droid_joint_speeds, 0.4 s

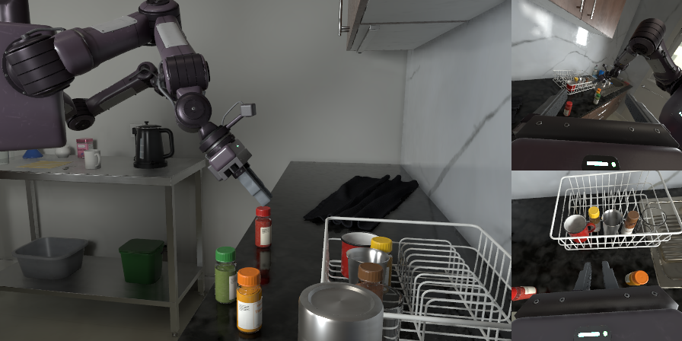R joints 115 -14 114 128 46 -30 24, 395 -531 204, 49 -44 -76, -67 -74 0, 20. L joints 52 41 -31 96 -65 41 -114, 499 34 408, -12 -99 -7, -97 10 24, 110. Torso joints 812. Camera -61 -1167 404, 56 81 -19, 82 -57 0

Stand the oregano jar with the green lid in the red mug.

[-0.01, -0.01, 0.02, 0.09, 0.01, -0.07, -0.03, 0.45, 0.00, 0.00, 0.00, 0.00, 0.00, 0.00, 0.00, 0.00, 0.000]
